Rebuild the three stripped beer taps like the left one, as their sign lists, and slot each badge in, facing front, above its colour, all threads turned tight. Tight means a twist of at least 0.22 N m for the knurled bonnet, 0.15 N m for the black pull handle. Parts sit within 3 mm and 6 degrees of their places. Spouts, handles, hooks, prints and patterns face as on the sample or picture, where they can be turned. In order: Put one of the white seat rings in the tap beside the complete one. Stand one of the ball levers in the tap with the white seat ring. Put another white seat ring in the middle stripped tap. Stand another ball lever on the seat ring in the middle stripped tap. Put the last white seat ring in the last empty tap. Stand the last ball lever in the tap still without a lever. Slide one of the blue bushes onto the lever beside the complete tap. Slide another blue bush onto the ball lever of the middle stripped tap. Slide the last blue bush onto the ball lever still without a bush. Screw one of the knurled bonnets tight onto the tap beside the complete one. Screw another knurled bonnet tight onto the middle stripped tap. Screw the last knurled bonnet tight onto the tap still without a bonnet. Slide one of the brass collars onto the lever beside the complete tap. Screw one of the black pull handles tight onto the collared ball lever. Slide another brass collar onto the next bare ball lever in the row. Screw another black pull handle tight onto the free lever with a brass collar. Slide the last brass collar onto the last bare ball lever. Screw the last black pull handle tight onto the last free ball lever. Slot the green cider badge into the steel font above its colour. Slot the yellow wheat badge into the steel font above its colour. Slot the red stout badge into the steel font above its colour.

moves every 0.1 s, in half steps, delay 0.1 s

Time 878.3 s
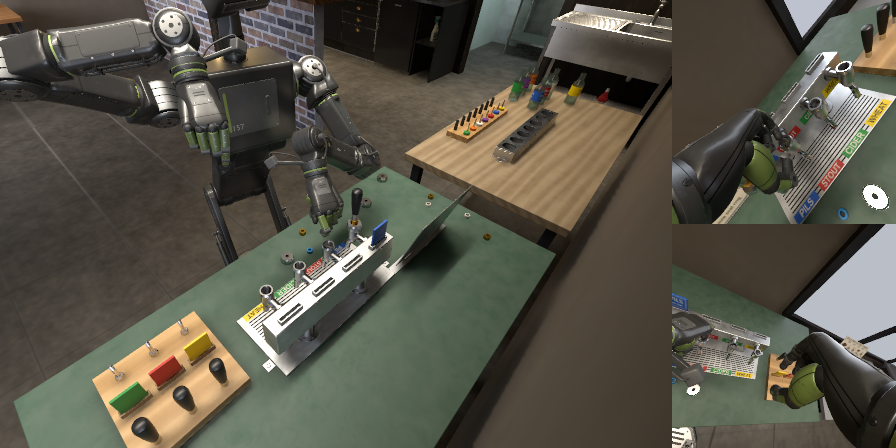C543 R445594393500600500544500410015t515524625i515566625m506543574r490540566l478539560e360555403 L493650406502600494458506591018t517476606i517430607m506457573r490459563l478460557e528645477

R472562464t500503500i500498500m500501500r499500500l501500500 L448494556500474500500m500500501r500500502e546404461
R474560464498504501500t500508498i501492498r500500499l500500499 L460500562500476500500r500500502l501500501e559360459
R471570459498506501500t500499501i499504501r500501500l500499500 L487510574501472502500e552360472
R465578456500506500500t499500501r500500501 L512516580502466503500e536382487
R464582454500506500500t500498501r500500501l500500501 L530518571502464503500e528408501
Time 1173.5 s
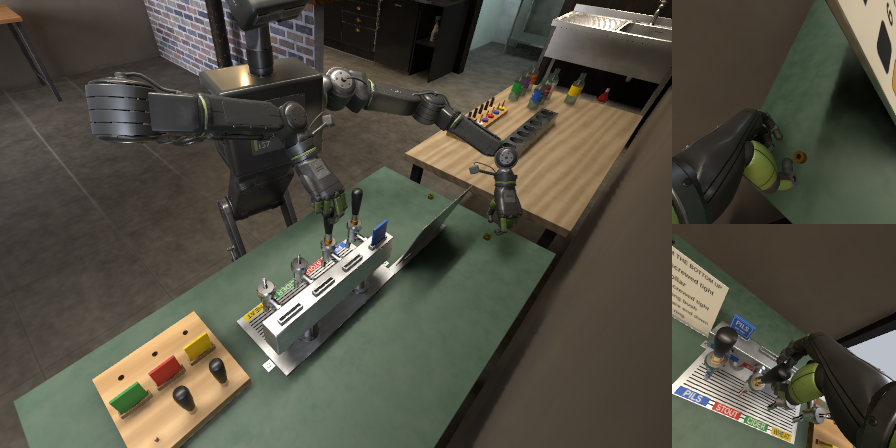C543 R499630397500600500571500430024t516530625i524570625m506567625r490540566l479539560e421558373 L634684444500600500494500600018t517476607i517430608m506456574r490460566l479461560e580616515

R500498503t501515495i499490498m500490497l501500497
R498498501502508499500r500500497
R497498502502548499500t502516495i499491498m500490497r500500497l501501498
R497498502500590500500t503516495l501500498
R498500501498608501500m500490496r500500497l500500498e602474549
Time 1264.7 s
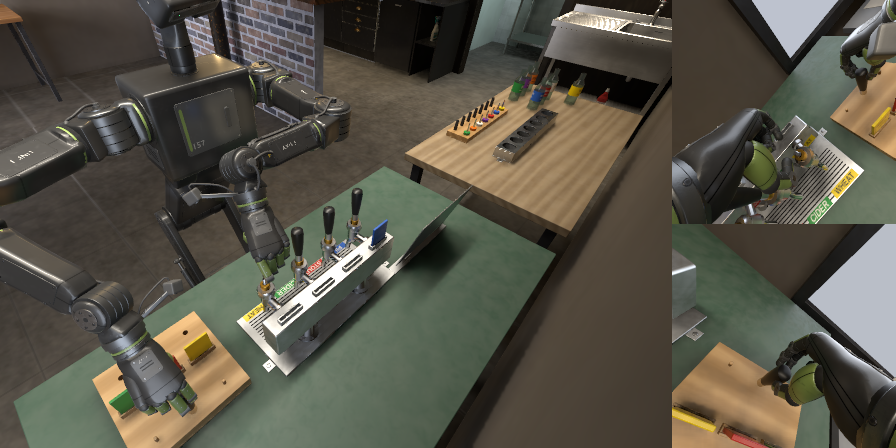C543 R430668309500600500571500430021t515530624i524566625m506566625r490540563l479539557e347591353 L467641362500600501453499588017t517476606i517430608m506457574r490460565l479460559e501595446

Rt501517495r500500497 Lr500500501
R500494503r500500497l500500498 L502496506
R500478503m499491497r500500497l500500498 L511480514500498500500
R502458506 L521460524500496500500
R509444518500498500500 L532442538500494500500
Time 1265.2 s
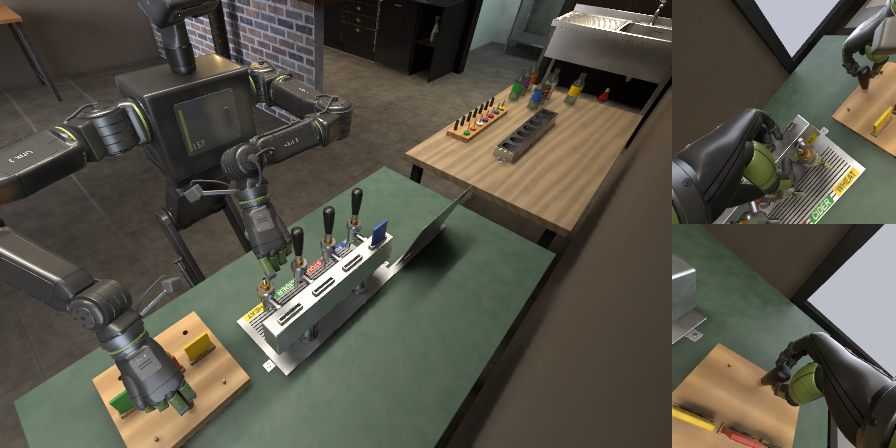C543 R431664309500600500571500430021t515529624i524565625m506565625r491540558l479540553e346590354 L469637364500600501452499588017t517476606i517430608m506457574r490460566l479460559e504593448

R519438534500492500500t502517495r499501499l500501499 L542430551500492500500e531460537
R531434552500484500500e500482503 L550424557500492500500
R539432566500478500500e508472501 L554426559500492500500
R547430570500474500500r500501499l500501499 L558430564500490500500
R548434574498472501500 L563440567500490500500
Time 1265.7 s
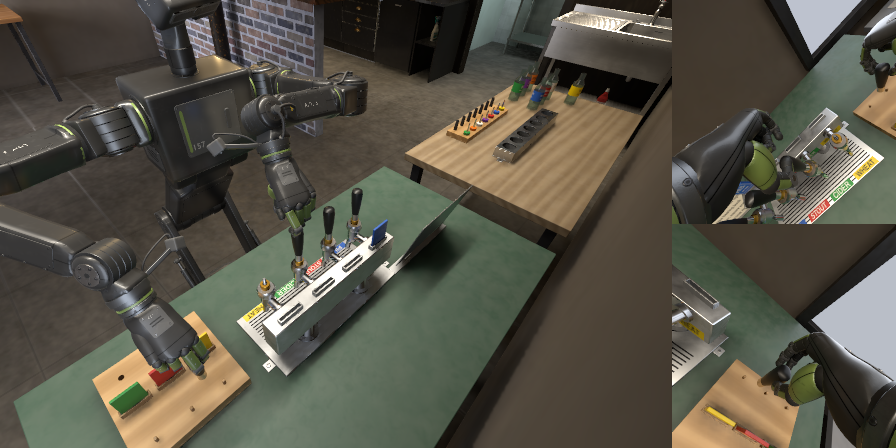C543 R438649321500600500580500440021t515529624i524565625m506565625r490540557l479541552e346586355 L481620377500600501446499584017t517476606i517430608m506457574r490460566l479460559e512584458

R549434576500472500500 L566448571500492500500
R549436579500474500500r500502499 L566456575500492500500
R549438579500474500500 L569468578500492500500
R546442575500474500500 L573478580500492500500e531498582
R543448568500474500500e538468500 L573490580500492500500e529502586
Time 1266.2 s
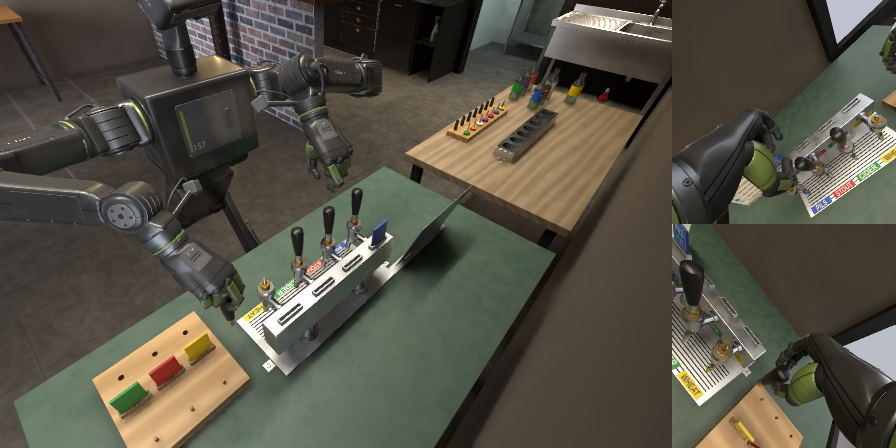C543 R452632341500600500593500462021t515529624i524565625m506565625r490543556l478541551e353579354 L500608397500600500439500579017t517476606i517430608m506457574r490460566l479460559e522581477

R538454562500476500500 L573496580500492500500
R534464552500480500500 L573502580500492500500
R529470546503482500500 L574504579502490499500
R525478541502488499500 L573506580502490499500
R521486537500492500500 L572508578500492500500
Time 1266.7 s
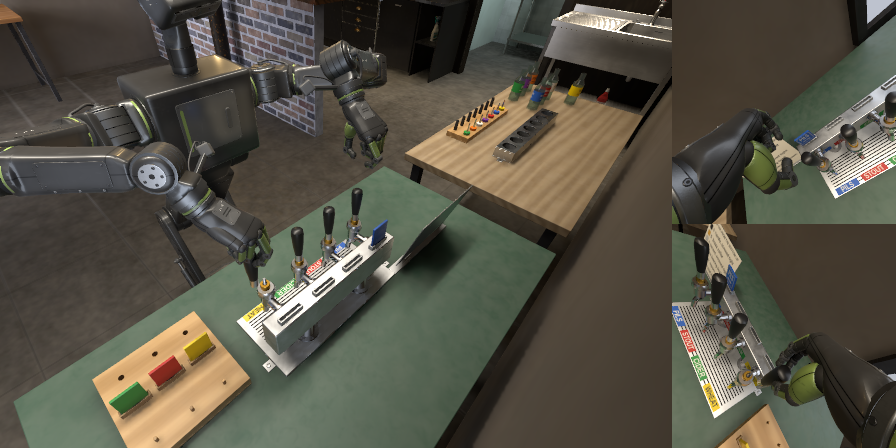C543 R462622355500600500598500481021t515529624i524565625m506565625r490543556l478541551e362573354 L520609418500600500433500574017t517476606i517430608m506457574r490460566l479460559e528585502

R514496525 L570510577500492500500e495514588
R507504512500496500500 L564512572500492500500
R501504504 L551510559500494500500
L540508545500496500500
R497498500 L529504531500496500500
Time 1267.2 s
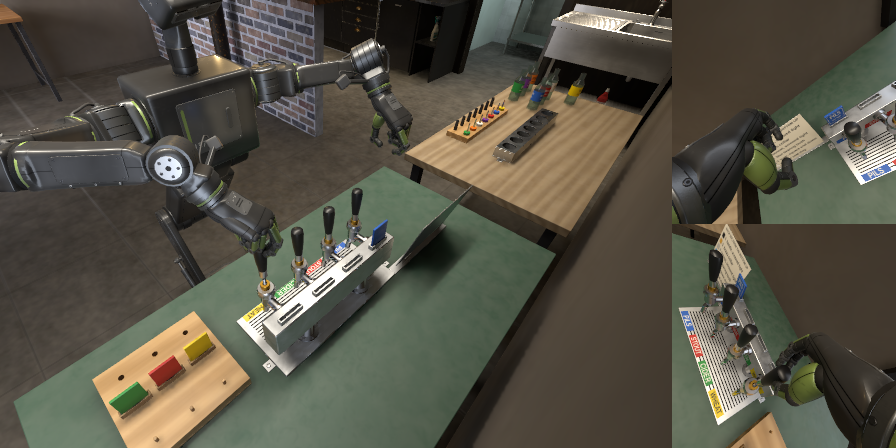C543 R465622360500600500599500485021t515529624i524565625m506565625r490543556l478541551e366572354 L538612437499600500428500569017t517476606i517430608m506457574r490460566l479460559e527589524

L517502522
L507500512
hold
L497498500
hold
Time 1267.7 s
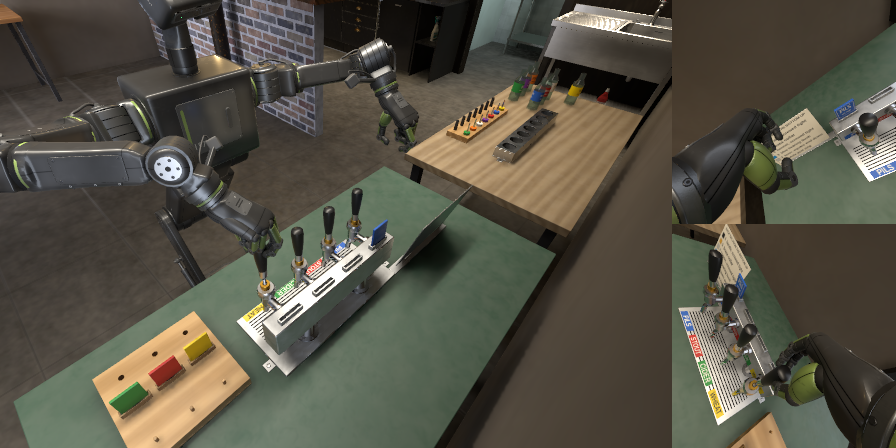C543 R465622360500600500599500485021t515529624i524565625m506565625r490543556l478541551e366572354 L541613441499600500427499568017t517476606i517430608m506457574r490460566l479460559e526591529

hold
hold
L496498501
R494498499 L494498499
L496498498
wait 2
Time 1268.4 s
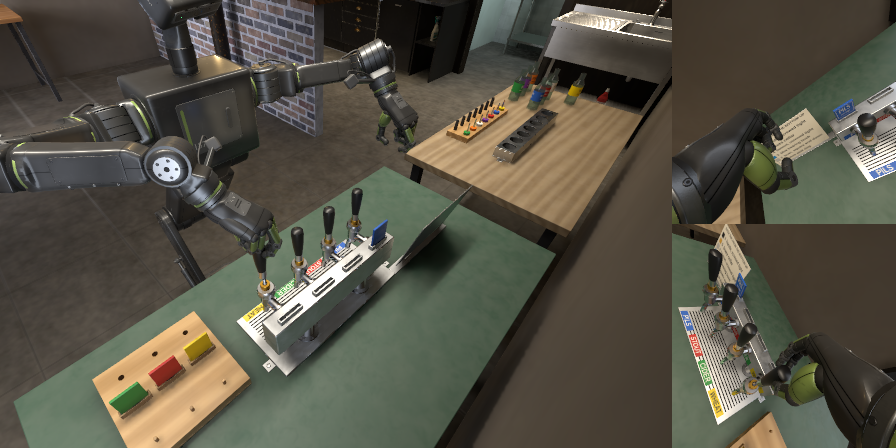C543 R465622360500600500599500485021t515529624i524565625m506565625r490543556l478541551e365572354 L541613440499600500427500568017t517476606i517430608m506457574r490460566l479460559e526591529

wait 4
R498500501
R497504502502500499500
R497508502503500498500i498491497
R497508502
R495510504500500497500
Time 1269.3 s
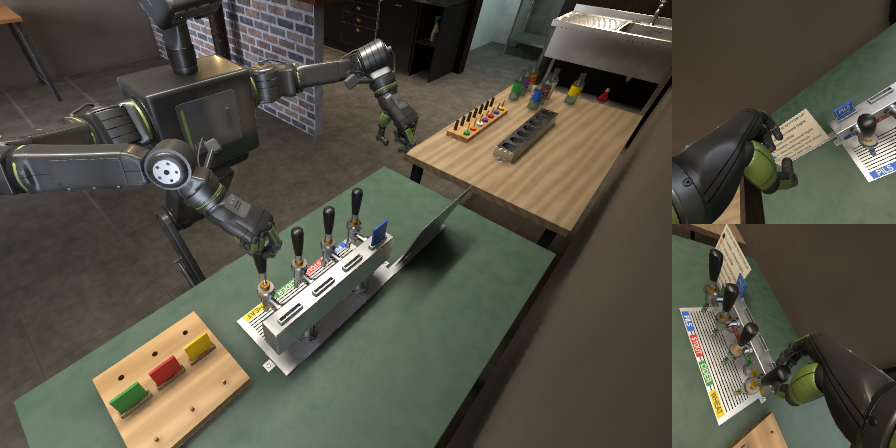C543 R465623360501600501599500485021t515529624i524565625m506565625r490543556l478541551e365573353 L541613440499600500427499568017t517476606i517430608m506457574r490460566l479460559e526591529

R497510502
R498510501
R498508501e503498500
R498508501e503498500
R498508501e503500500
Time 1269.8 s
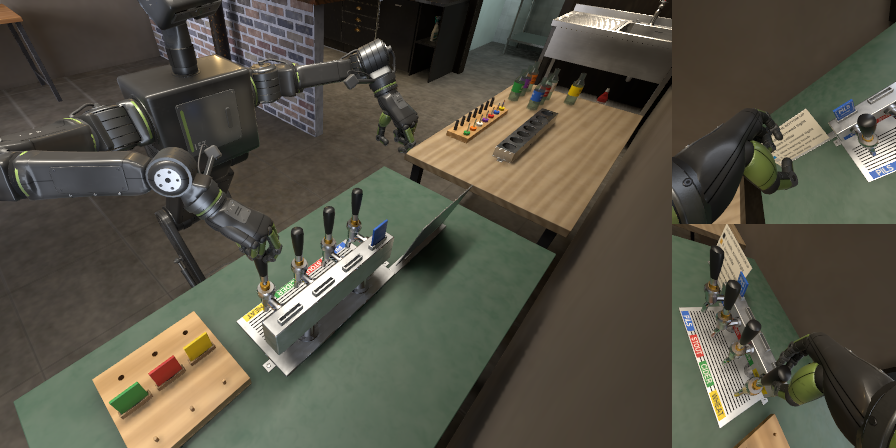C543 R465626360502600501599499485021t515529624i524565625m506565625r490543556l478541551e365574353 L541613440499600500427499568017t517476606i517430608m506457574r490460566l479460559e526591529

R497510502
R498508501
R497508500
R498498501
hold
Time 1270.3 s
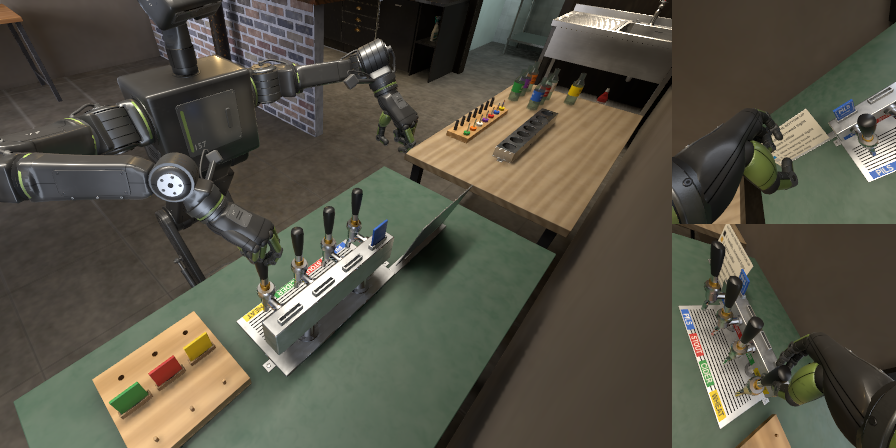C543 R465629360502600501599498485021t515529624i524565625m506565625r490543556l478541551e365574353 L541613440499600500427500568017t517476606i517430608m506457574r490460566l479460559e526591529

R497498500
hold
hold
hold
R499498498498500501500
R499498498498506504500
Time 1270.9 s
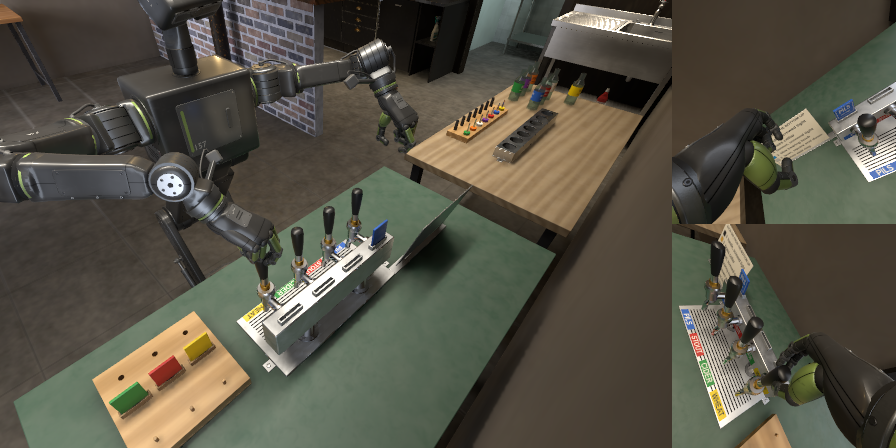C543 R465628360502600501599499485021t515529624i524565625m506565625r490543556l478541551e365574353 L541613440499600500427499568017t517476606i517430608m506457574r490460566l479460559e526591529

R499500498500534503500
R499500498500564500500
R497500500500578500500
R497500500500590500500
R499502498501600502500
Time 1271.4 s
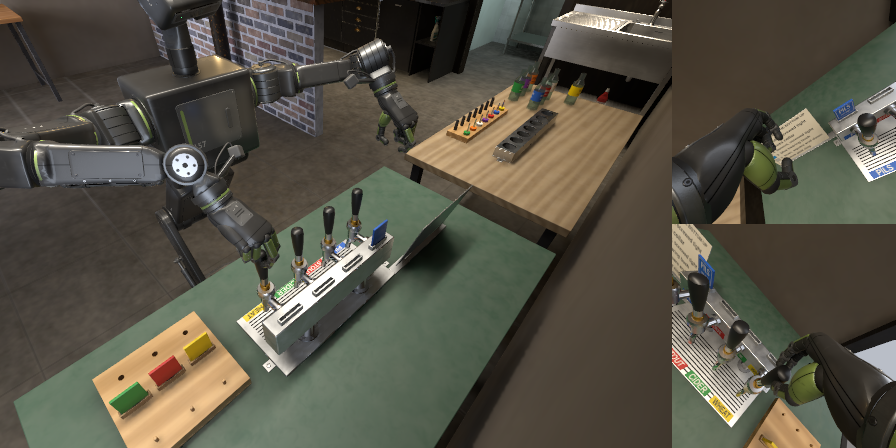C543 R465628360500600500586500448021t516529624i524565625m506565625r490543556l478541551e370569355 L541613440499600500427500568017t517476606i517430608m506457574r490460566l479460559e526591529

R499502498501606502500
R499502498500610500500
R498502497500610500500t500518495m500493497
R496502498501610502500
R496502498501612502500
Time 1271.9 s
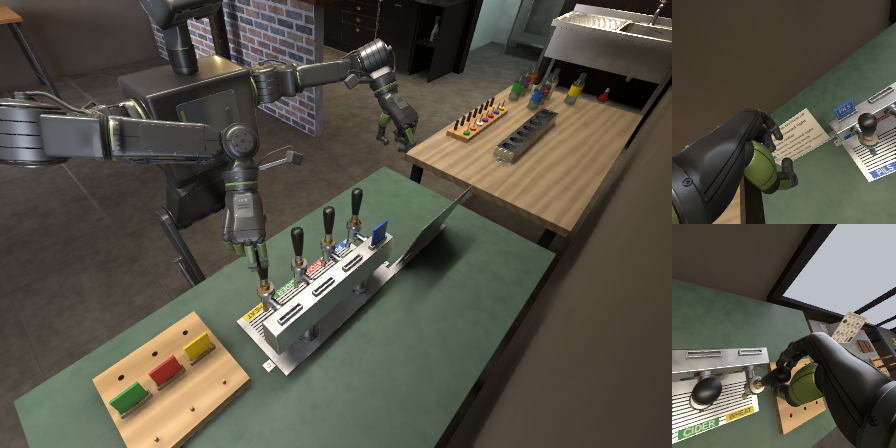C543 R465628360501600500504500400021t515528625i524564625m506564625r490543556l478541551e393561361 L541613440499600500427500568017t517476606i517430608m506457574r490460566l479460559e526591529

R496504498501612502500t501514496i499495499m500495498e583498541
R496504498501612502500t501505499i500499500m500498500e575492548
R494502499502598499500t501499500i500502500m500501500
R496502501502520499500t502497500i500504500m500503500
R494504499503436500500t502496500i500505500m500505500e471482492
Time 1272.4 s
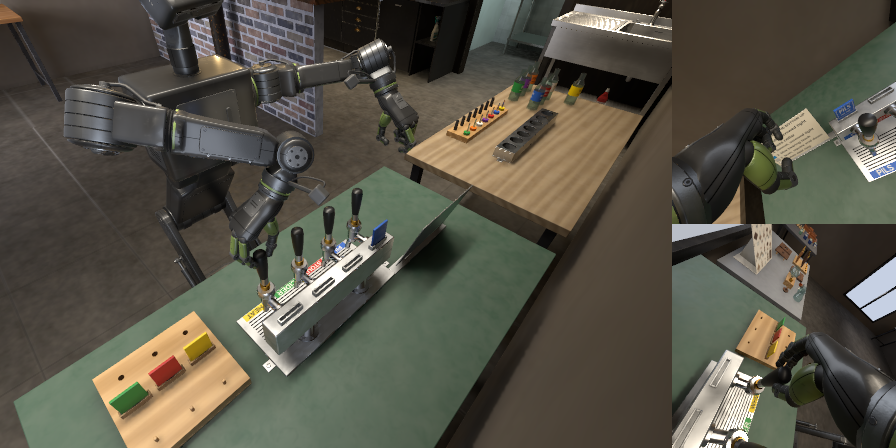C543 R465628360500600499418500443023t513526625i524564625m506565625r490543556l478541551e413561370 L541613440499600500427499568017t517476606i517430608m506457574r490460566l479460559e526591529

R496500501502396499500t501495499i500505500m500507500r500500503l500500503
R495496504500388500500i500504500m500505500r500499504l500499503
R497496502500390500500t500499500r500498507l501498506
R498498501502392499500r500499504
R498498501502390499500r500501503l500500503
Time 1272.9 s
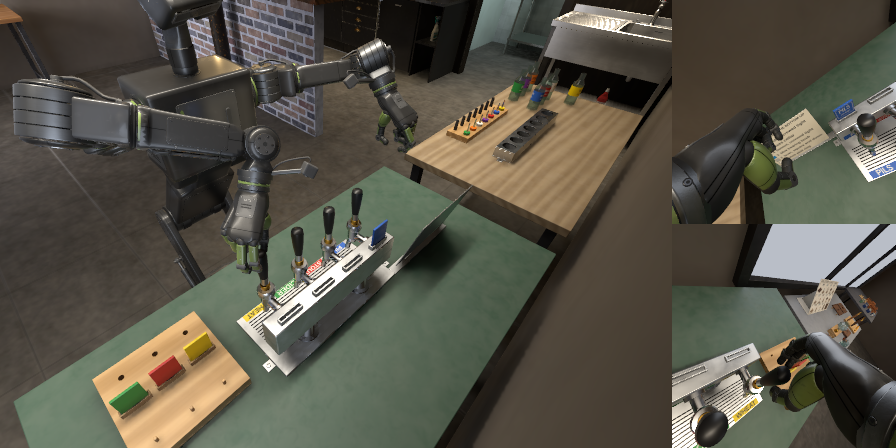C543 R465629360500600500488500401036t515521624i524571625m506572625r490541560l478540555e398557365 L541613440499600500427500568017t517476606i517430608m506457574r490460566l479460559e526591529

R497498500499390498500t500505500i500497500m500496500r500499504l500500503
R497496500499394498500t500506500r500499503
R496498501502398499500i500497500m500496500
R497498500502406499500t500504500i500497500m501496500
R499498498500416497500t500504500i500497500m501496500e456534489
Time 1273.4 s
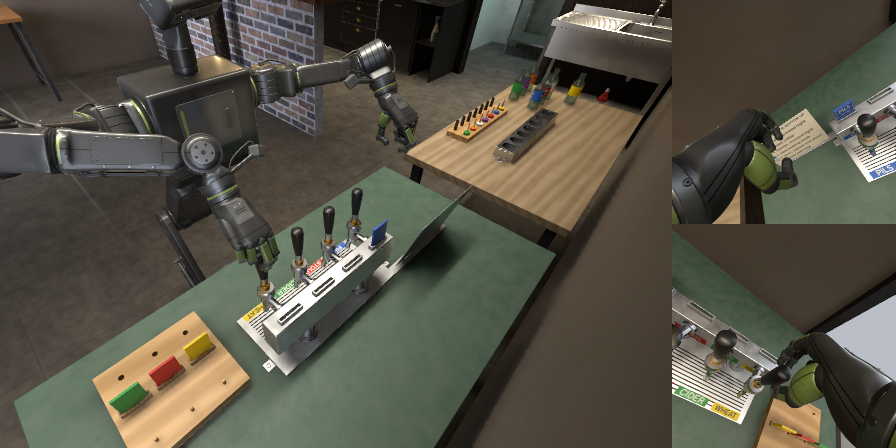C543 R465629360499600500578501438027t515526624i524568625m506568625r490540566l479539560e373566355 L541613440499600500427499568017t517476606i517430608m506457574r490460566l479460559e526591529

R499498498500434497500t500504500i500502500m500496500
R499498498502488499500t500503499i499500500m500499499
R498498501500546500500t500510497i499496499m500497498r500500498l500500498e517492502
R498498504498578501500t500516495i499492498m500494497r500500497l501500497e536500497
R498498501500596500500t501516495m499493497
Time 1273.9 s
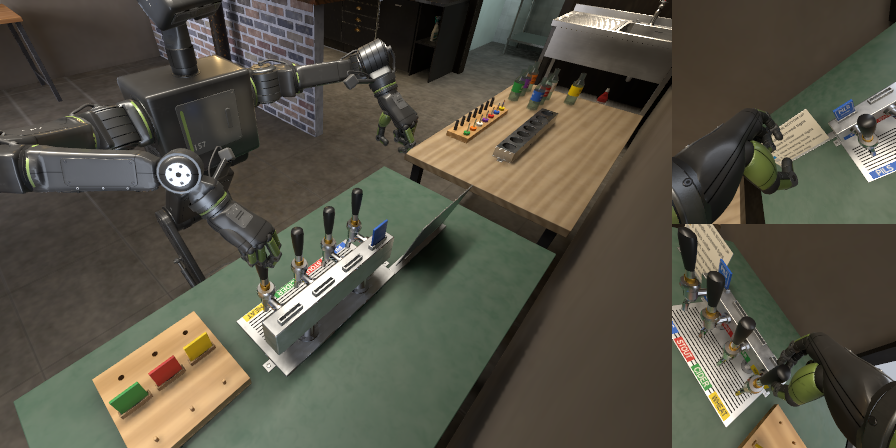C543 R465629360500600500593500462023t515529624i523568625m507566625r490540565l479539559e368570354 L541613440499600500427499568017t517476606i517430608m506457574r490460566l479460559e526591529

R500498500500608500500t503515495i499492498m499492497r500500497l501501497
R500498500500612500500r500500497
R499498498500612500500m500493498r500500497l500500498e604466533
R499498498500612503500t503516496m500494499r500500497l500500498
R499498498500614503500e599488539
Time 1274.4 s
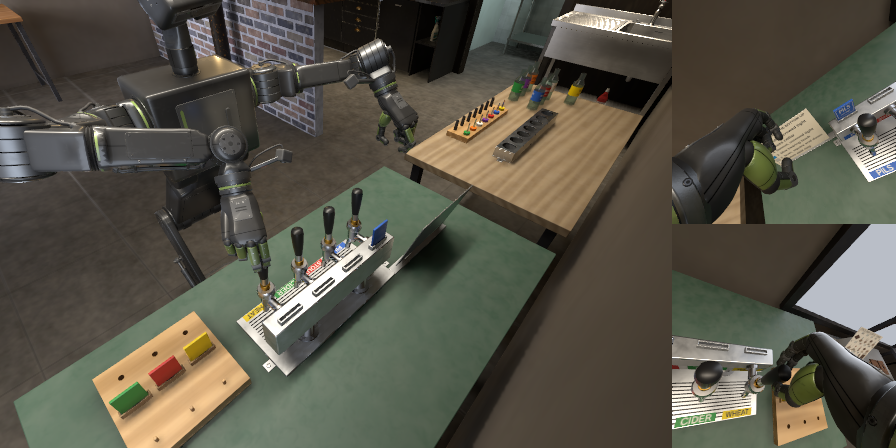C543 R465629360501600501521501402021t514529624i523566625m506564624r490540561l479540555e389565358 L541613440499600500427500568017t517476606i517430608m506457574r490460566l479460559e526591529

R498500497498612501500t503517495i500494499m500495498r500501497l500501498e591486545
R498500497500612503500t502511497i500496499m500497499r500500499l500500499e582484550
R498500497501614502500t501503500i500499500m500499500r500500501l500500501e574494546
R498500497500586500500t501499500i499502500m500502500
R498500497500502500500t501497500i499504500m500504500
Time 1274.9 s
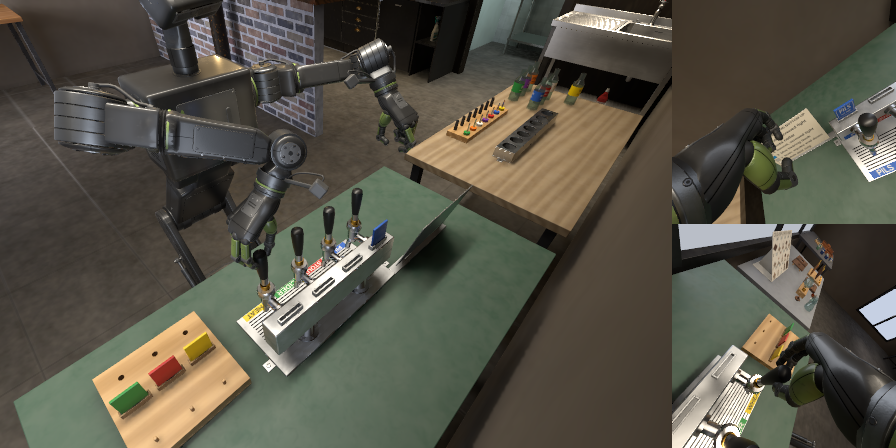C543 R465629361500600500426500433022t513528624i524566625m506564625r491540558l479540553e412561369 L541613441499600500427500568017t517476606i517430608m506457574r490460566l479460559e526591529

R495500497500424500500t502496500i500505500m500504500
R493496501500394500500i500502500m500503500e440474481
R492496503500390500500
R497496502499390498500t500499499i500499500
R498498501499390498500i500499500
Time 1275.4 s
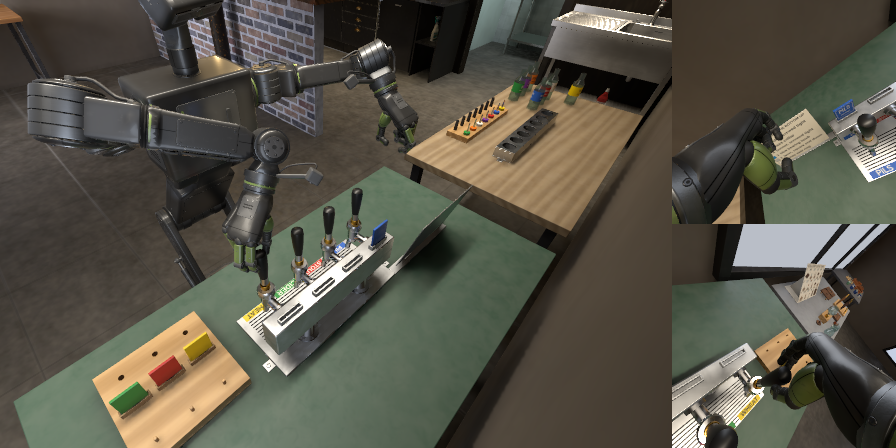C543 R465629360500600500471500404031t515523624i523570625m506569625r491541559l478540554e401557366 L541613440499600500427499568017t517476606i517430608m506457574r490460566l479460559e526591529

R497498500500390500500t500499500i500501500m500502500r500500502l500499502
R497498500500392500500t500504501i501497501m500496501r499500507l500499506
R497498500500396500500t500504501
R496498501500402497500t500505500i501496500m500495500r500500504
R497498500500410497500t500506500i500494500m500494500
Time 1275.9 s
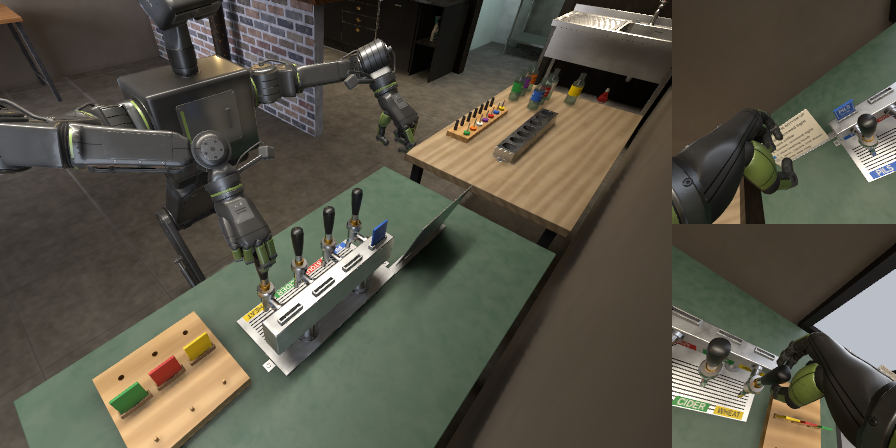C543 R465629360499600500567500426027t515525625i524568626m506567626r490540565l478539559e376564357 L541613440499600500427499568017t517476606i517430608m506457574r490460566l479460559e526591529

R497498500502420499500i500499500m500499500e459532489
R498498501500430500500t500501499i499498499m500499499
R498498501499458498500t501508497i499495498m500496497r500500499l501500499
Rt501514496i499491498m500493497r500500497l501500497
R498496501t501517495i499490497m500492497
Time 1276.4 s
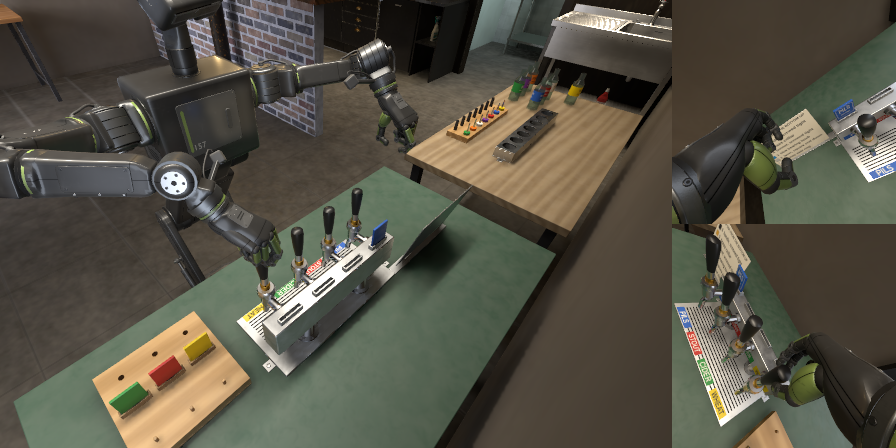C543 R465629360500600500599500484022t515528624i524566625m506564625r490540566l479539560e366572354 L541613440499600500427499568017t517476606i517430608m506457574r490460566l479460559e526591529

Rr500500497l501500497
R498496501500508500500r500500497
R497496502501536502500t501517495r500500497l500500498
R497498502501564502500r500500497l500500498e524482504
R497498502500582500500e540498499
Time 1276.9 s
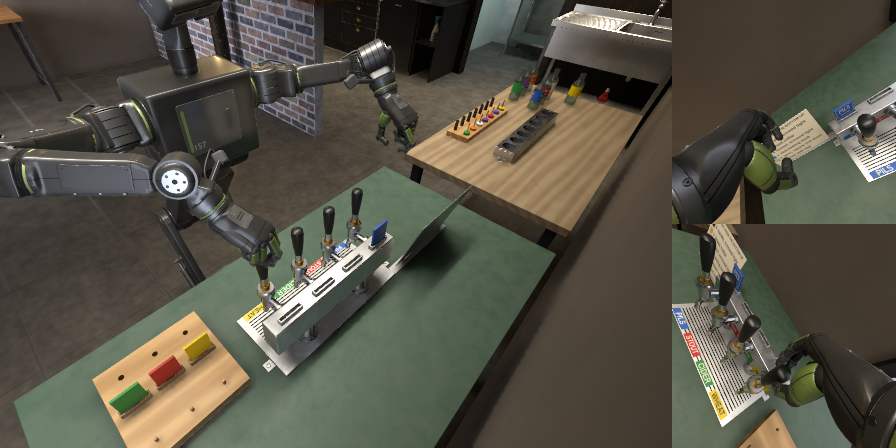C543 R465629360500600500596500474020t515529624i524565625m506564625r490540561l479539556e366571354 L541613440499600500427499568017t517476606i517430608m506457574r490460566l479460559e526591529

R498498501500596500500i498491498r500501497l500501498
R498498501500608500500
R498498501498612501500
R499500498500612503500r499501498l500501498e604468533
R499500498501612502500
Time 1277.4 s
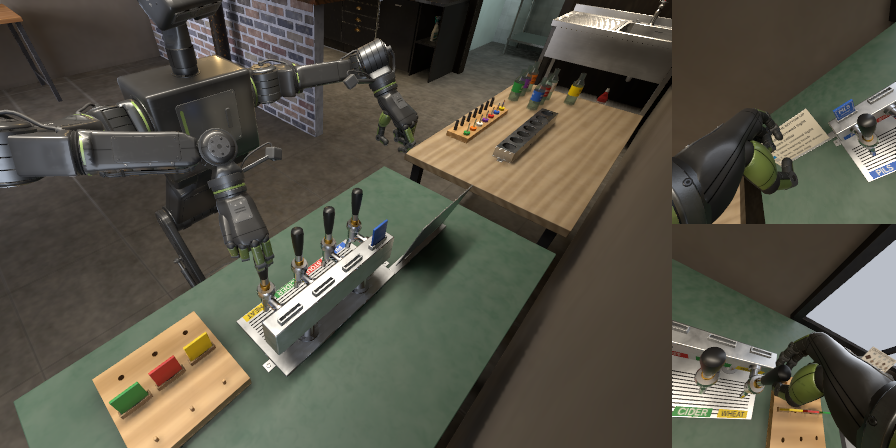C543 R465629360501600500538500408020t514529624i524565625m506564625r491541558l479540553e384566356 L541613440499600500427500568017t517476606i517430608m506457574r490460566l479460559e526591529

R497500500501612502500e595490537
R496500498501612502500t503517495r500502499e589486545
R496500498501612502500t502511498i499495499m500496499r500501500e581482551
R496500498501612502500t500502500i500499500m500499500r500499500e573496544
R496500498501576502500t500499500i500502500m500502500
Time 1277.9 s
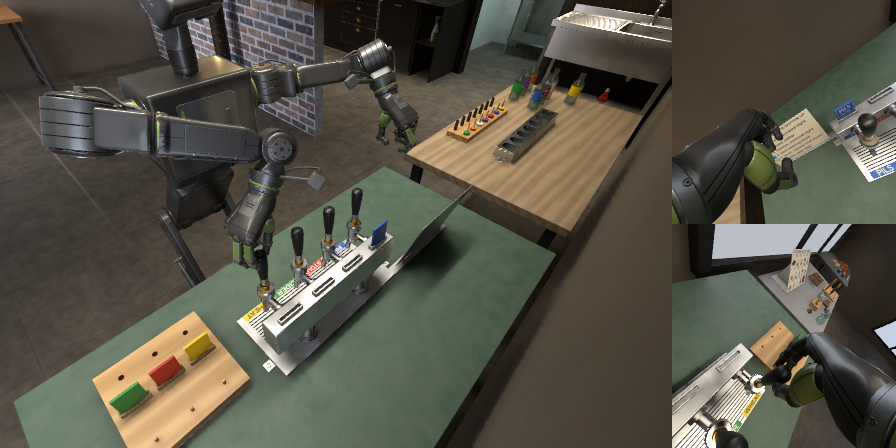C543 R465629360501600500439500421021t514528624i524564625m506563625r490543556l478541551e408561368 L541613440499600500427499568017t517476606i517430608m506457574r490460566l479460559e526591529

R496500498500492500500t501497500i500504500m500504500
R496500498500420500500t502494500i500507500m500507500r500500502l500499501
R494498499500392500500m500507500r500499504
R494498502500390500500t501497500m500504500r500501505l500498505
R497496502500390500500t501500500r500499506
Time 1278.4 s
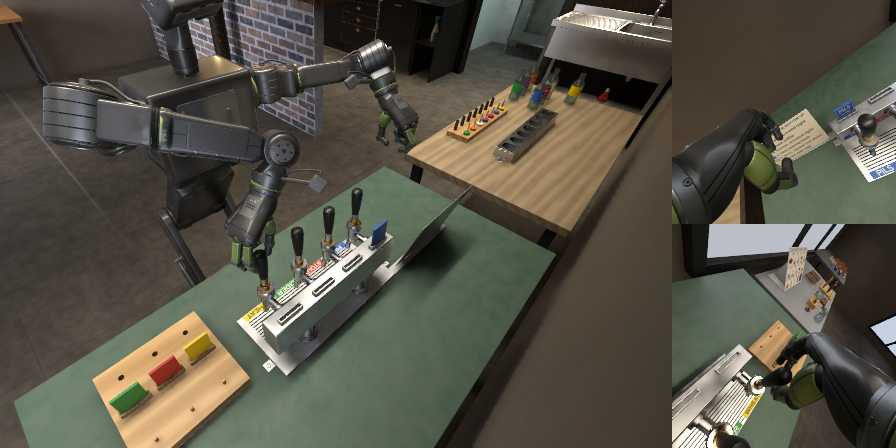C543 R465629360500600500454500411034t514522625i524571626m506571625r490541558l478541552e405559367 L541613440499600500427499568017t517476606i517430608m506457574r490460566l479460559e526591529

R498498501500390500500
R497498500502390499500r500499503l501500502
R497498500502392499500t500506500i500494500m500495500r500500503l501500504
R496498501499396498500e411536473
R496498501499402498500t500506500i500494500m500495500l500500502
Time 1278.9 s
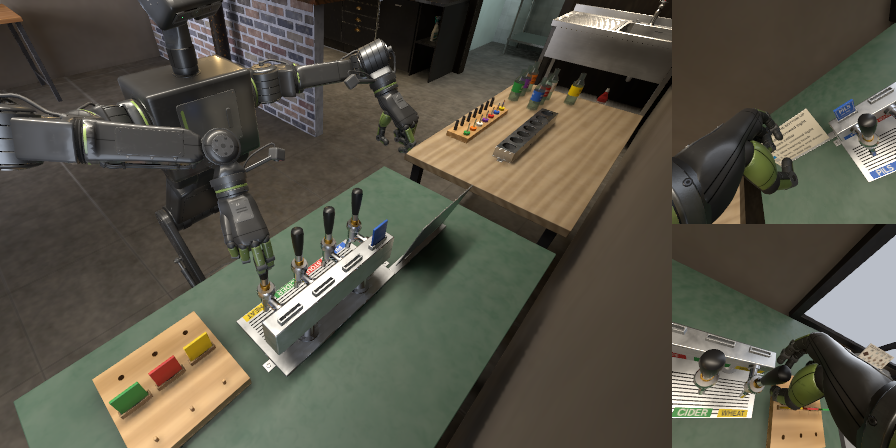C543 R465629360499600500562500422030t515525625i524569626m506569625r490540566l479539559e376564356 L541613440499600500427499568017t517476606i517430608m506457574r490460566l479460559e526591529

R497498500502412499500t500505500i500494500m501495500
R499498498502420499500t500505500i499498500m501495500
R499498498502444499500t500504499i499496499m500499500
R497498500500502500500t501510497i499493498m500497498r500500498l500500498
R497500502500554500500t501513496i499492498m500496498r500500497l501500497e522490503
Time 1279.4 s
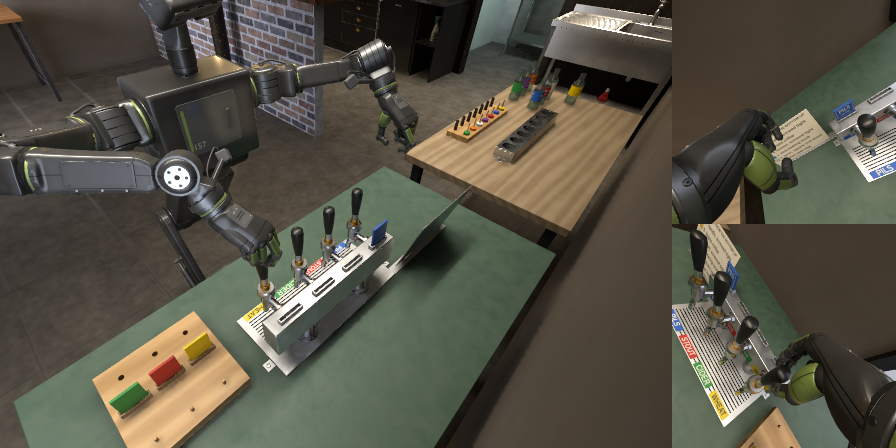C543 R465629360500600500597500477023t515528625i524566626m506565626r490540566l479539560e366572354 L541613440499600500427499568017t517476606i517430608m506457574r490460566l479460559e526591529

R497500502500582500500t501514496i499491497m500494497r500500497e540496499
R498500501500598500500i498490497r500500497l501501497
R499500498500608500500t502515495m499492497r500500497
R499498498500612500500t503517495i498489497r500500497l500500498
R497500500501612502500t503518495r500500497l500500498e604472533
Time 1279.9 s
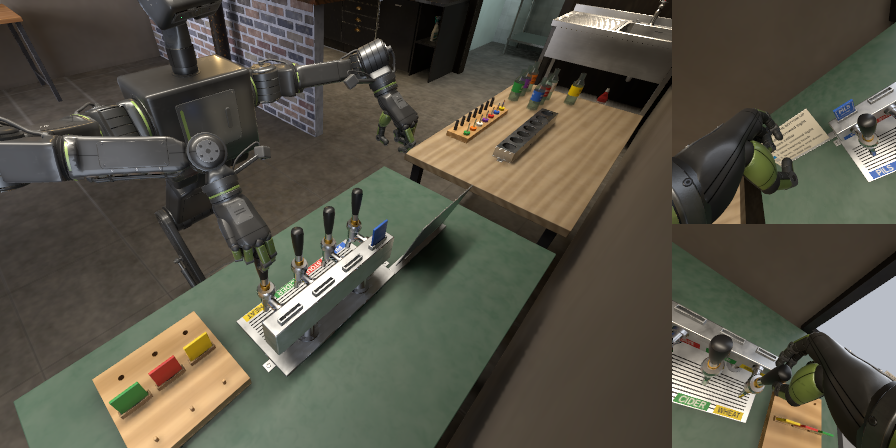C543 R465629360500600500546500411021t514529624i524565626m506564624r490540561l479540555e385566356 L541613440499600500427500568017t517476606i517430608m506457574r490460566l479460559e526591529

R497500500501610502500l500500498
R496500498500612500500r500501497l500501498e595488540
R496500498498612501500e587484546
R496500498500610503500t502511498i499495499m500496499r500500499e581482551
R496500498501610502500t500501500i500499500m500499500r500499501l500499501e569496543
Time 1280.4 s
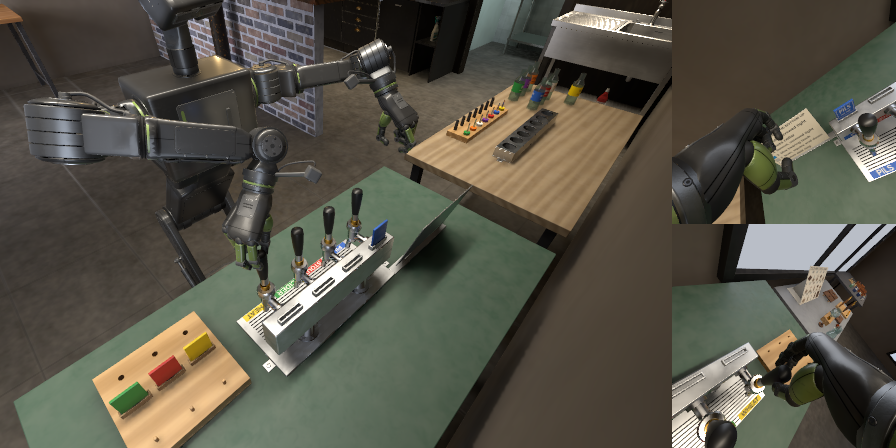C543 R465629360500600500455500411021t514528624i524564625m506564624r490541558l479540552e405562365 L541613440499600500427499568017t517476606i517430608m506457574r490460566l479460559e526591529

R496500498502568499500t500498500i500502500m500502500
R496500498502482499500t501497500i500504500m500504500r500500501
R494500499500416500500t501494500i500508500m500507500r500500502l500500502
R493496501499392498500t501495499r500500503l500500503
R496496501499388498500i499503499r500500503l500500503
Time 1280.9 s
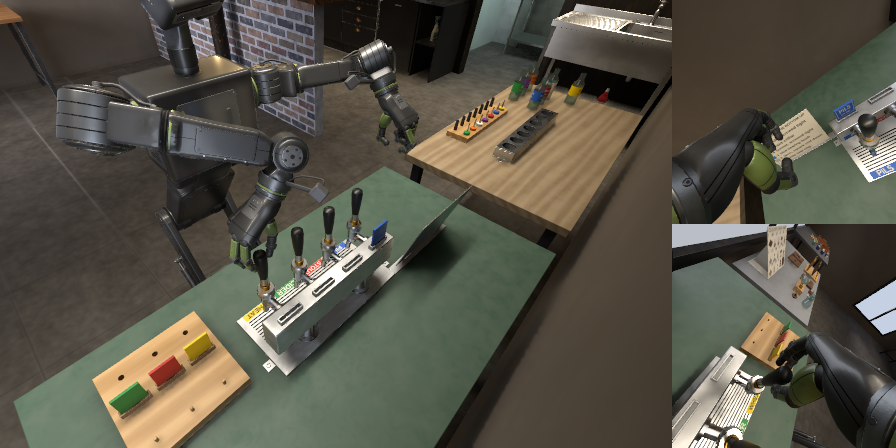C543 R465629360500600500438500422030t514524625i524569626m506568625r491540559l478539554e409560369 L541613440499600500427499568017t517476606i517430608m506457574r490460566l479460559e526591529

R498496501500390500500t501500500i499500500l500500503
R498498501500390500500r500500502
R497498500502390499500t500501500r500500502
R497498500502392499500t500505500i500494500m500496500r500501504l501500502
R497498500499396498500t500505500e411538473
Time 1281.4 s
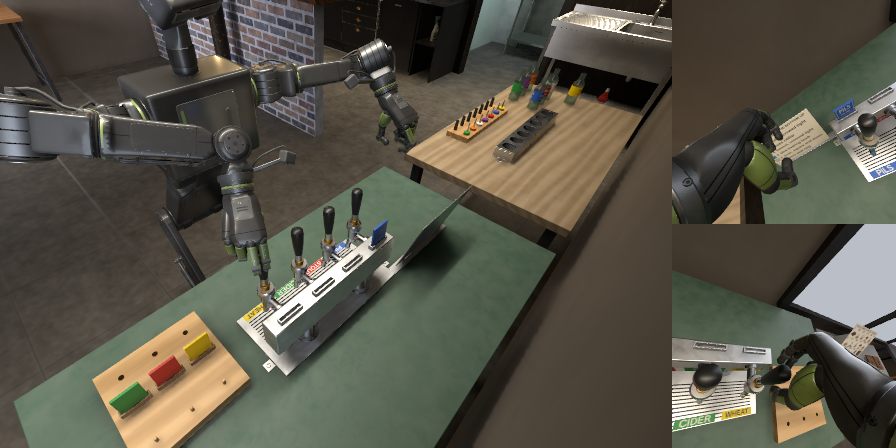C543 R465629360499600500537501407035t515522624i524572626m506572625r491540563l478539558e385561359 L541613440499600500427499568017t517476606i517430608m506457574r490460566l479460559e526591529

R496498501499402498500i500494499m500496500
R497498500502414499500t500504500i500494500m500496500
R499498498502422499500t500504500i500498500m500496500
R498498501502448499500t500504500i500499499m500496500e481518495
R497498500502508499500t500502499i499496499m501500500
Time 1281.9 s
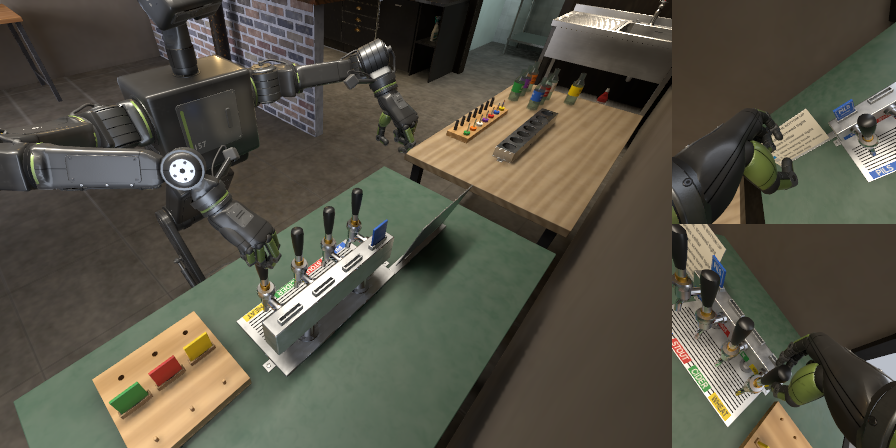C543 R465629360500600499595500470024t515527625i524566626m506566625r491541566l479539559e367571354 L541613440499600500427499568017t517476606i517430608m506457574r490460566l479460559e526591529

R497498502500558500500t500508498i499492499m500497499r499500498l500500499e521492501
R497500502500584500500t500512497i499490498m500495498r499500497l500500497e543504497
R498500501503600500500t501512497i499490497m500494497
R497500500501610502500t503513496i498490497m500493497r500500497l501500497
R497500500498612501500t503515495i498490497r500500497
